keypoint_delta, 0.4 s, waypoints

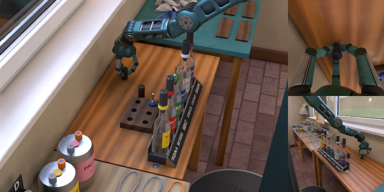R -53 1135 1665, 0 100 0, 52 0 -85, 21, tips 0 -17 151, 18 10 152, -16 9 152. Base. Camera 1174, 2 60 80, 100 -3 0

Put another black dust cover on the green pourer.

R501442499509499488491500511t500520489i470484480m530484480 B500500500
